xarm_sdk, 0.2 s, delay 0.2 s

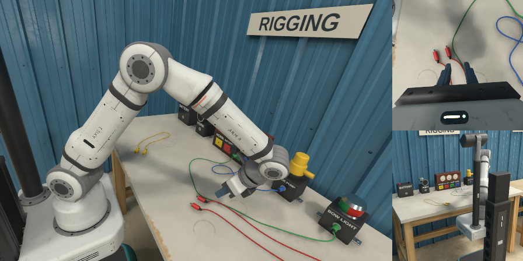R 456 -227 75, -9 52 -85, 98 19 1, 30. Base. Camera 81 -526 497, 55 72 -42, 82 -55 13
arm.set_servo_cartesian([455.5, -227.5, 74.5, 179.3, -31.7, 101.6])
arm.set_gripper_position(229)
base.move(0.0, 0.0, 0.0)

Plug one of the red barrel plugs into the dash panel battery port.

arm.set_servo_cartesian([424.5, -192.0, 55.9, 179.8, -31.8, 115.1])
